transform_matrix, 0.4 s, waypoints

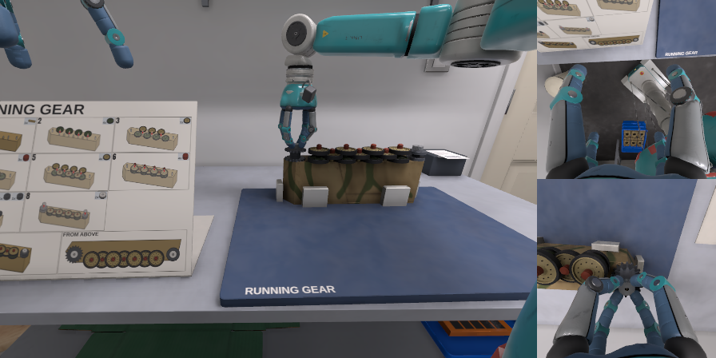R 485 -469 971, 0 1 -100, 99 13 1, 18, tips 0 -15 124, 16 0 123, 0 17 124, -16 0 124. L 416 -52 1112, 0 0 -100, 0 -100 0, 126, tips 0 73 123, 73 0 123, 0 -73 123, -73 0 123. Base. Head -43 21. Camera 145 -63 1078, 68 -64 -36, -68 -73 0
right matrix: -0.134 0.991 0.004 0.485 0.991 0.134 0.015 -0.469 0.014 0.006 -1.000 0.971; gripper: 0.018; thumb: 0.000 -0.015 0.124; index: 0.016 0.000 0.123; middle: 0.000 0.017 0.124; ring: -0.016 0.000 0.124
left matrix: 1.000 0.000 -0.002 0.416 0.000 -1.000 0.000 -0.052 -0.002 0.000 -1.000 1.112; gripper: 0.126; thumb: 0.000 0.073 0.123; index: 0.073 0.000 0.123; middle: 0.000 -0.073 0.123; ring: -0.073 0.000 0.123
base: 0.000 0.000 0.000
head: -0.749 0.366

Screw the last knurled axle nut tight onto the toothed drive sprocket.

right matrix: -0.134 0.991 0.005 0.486 0.991 0.134 0.015 -0.469 0.014 0.007 -1.000 0.971; gripper: 0.001; thumb: 0.000 -0.007 0.119; index: 0.005 0.000 0.118; middle: 0.000 0.005 0.117; ring: -0.003 0.000 0.117
left matrix: 1.000 0.000 -0.001 0.416 0.000 -1.000 0.000 -0.052 -0.001 0.000 -1.000 1.112
